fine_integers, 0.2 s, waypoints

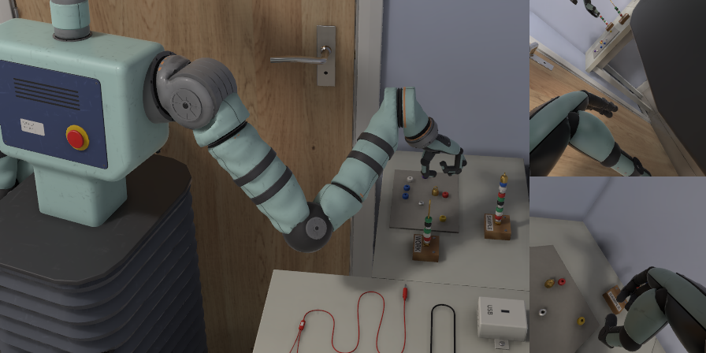R 342 -603 113, -1 0 -100, 52 -86 0, 12, tips 15 22 90, 14 56 92, 5 37 62. L 249 60 81, 0 0 -100, -42 91 0, 81, tips 13 10 103, 18 -89 104, 3 -90 105. Base. Camera -1061 -901 1102, 74 36 -57, 42 -91 -4
34190,-60286,11252,-30248,-8433,149,1154,1463,2223,9047,1432,5611,9164,516,3664,6208,24911,6003,8123,6744,-30667,0,8060,1280,1035,10331,1780,-8905,10425,344,-8953,10525,0,0,0

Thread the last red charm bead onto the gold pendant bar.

41104,-59887,6132,-28931,-12313,-42,1179,1466,2220,9056,1421,5596,9154,514,3691,6080,24837,6038,8142,6893,-30668,56,8060,1268,1030,10332,1784,-8902,10426,339,-8951,10525,72,-48,8
